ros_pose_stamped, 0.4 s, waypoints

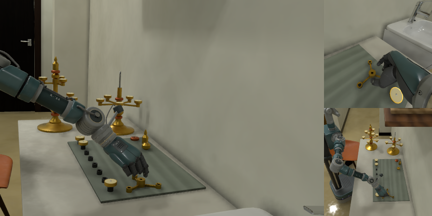R 231 -768 64, 50 -3 -86, -5 -100 0, 29, tips 15 16 125, 16 77 126, 7 44 74, -10 41 66, -22 39 59. Base. Camera -601 -1403 495, 81 55 -20, 57 -82 7
pose: {position: {x: 0.2311, y: -0.7675, z: 0.0644}, orientation: {x: 0.965, y: -0.024, z: 0.261, w: 0.008}}
gripper: {position: 0.0289}
thumb: {thumb_x: 0.0153, thumb_y: 0.0163, thumb_z: 0.1248}
index: {index_x: 0.0156, index_y: 0.0769, index_z: 0.1256}
middle: {middle_x: 0.0065, middle_y: 0.0436, middle_z: 0.0741}
ring: {ring_x: -0.0097, ring_y: 0.0407, ring_z: 0.0663}
little: {little_x: -0.0216, little_y: 0.0393, little_z: 0.0592}
base: {forward: 0.0000, left: 0.0000, turn_left: 0.000}

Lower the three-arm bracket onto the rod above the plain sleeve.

pose: {position: {x: 0.2462, y: -0.7701, z: 0.0320}, orientation: {x: 0.965, y: -0.020, z: 0.262, w: 0.007}}
gripper: {position: 0.0174}
thumb: {thumb_x: 0.0154, thumb_y: 0.0257, thumb_z: 0.1248}
index: {index_x: 0.0156, index_y: 0.0667, index_z: 0.1257}
middle: {middle_x: 0.0066, middle_y: 0.0436, middle_z: 0.0742}
ring: {ring_x: -0.0098, ring_y: 0.0407, ring_z: 0.0659}
little: {little_x: -0.0214, little_y: 0.0393, little_z: 0.0589}
base: {forward: 0.0000, left: 0.0001, turn_left: 0.000}
